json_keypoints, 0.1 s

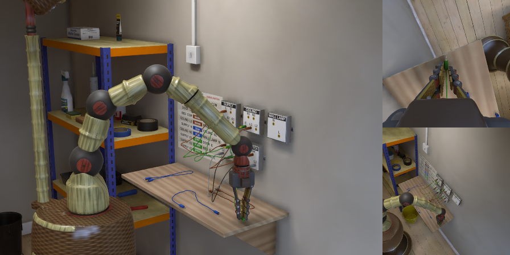R 399 -478 34, -1 -3 -100, -76 65 -1, 10. Base. Camera -1266 -1382 854, 80 55 -24, 57 -82 0
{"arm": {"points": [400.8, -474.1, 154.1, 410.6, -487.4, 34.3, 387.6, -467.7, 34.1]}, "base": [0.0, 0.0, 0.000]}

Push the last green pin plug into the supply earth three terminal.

{"arm": {"points": [402.6, -471.5, 205.5, 408.5, -481.5, 85.7, 391.8, -470.5, 85.6]}}
